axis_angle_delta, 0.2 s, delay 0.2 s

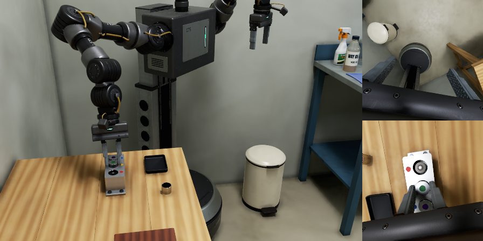R 306 -723 72, 23 -19 -96, -65 -76 0, 29. L 457 -21 338, 0 0 -100, 0 -100 0, 110. Camera 1059 -1385 677, -53 73 -43, 81 59 0

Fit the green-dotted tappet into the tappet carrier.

right position: 0.0 0.0 0.0; rotation: -0.91 -0.39 -0.15 0.1; gripper: 4.0
left position: 0.0 0.0 0.0
